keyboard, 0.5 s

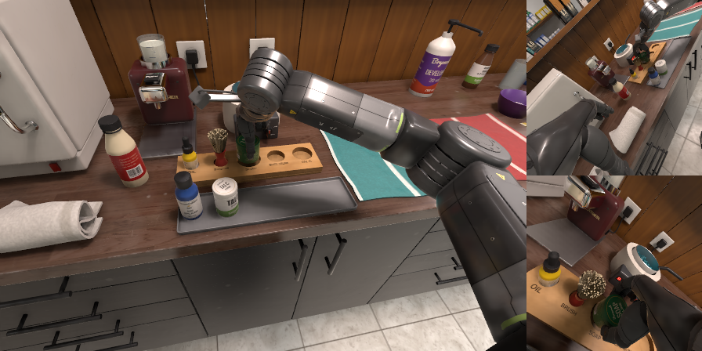R -29 357 469, 0 100 0, -20 0 98, 49, tips 15 15 124, 24 78 125, 7 79 125, -10 43 56, -22 42 51. L -391 177 157, 0 100 0, -28 0 -96, 96, tips 15 12 123, 21 -106 124, 4 -106 125, -13 -107 122, -28 -104 102. Base. Head -11 39. Camera 1330, 1 70 72, 100 -2 0

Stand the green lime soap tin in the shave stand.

R> d1 f1 x15
